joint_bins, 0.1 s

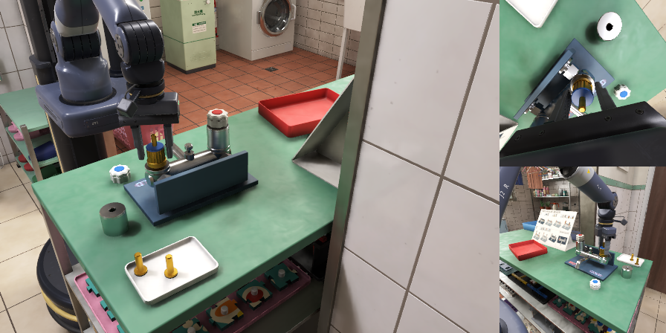R joints 5 45 70 1 65 -153, 588 -46 120, 0 1 -100, -54 -84 -1, 46. Torso joints 525. Base. Camera 1280 -358 552, -66 53 -54, 63 78 1

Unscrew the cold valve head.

127 128 128 126 129 169 107 128 128 128 128
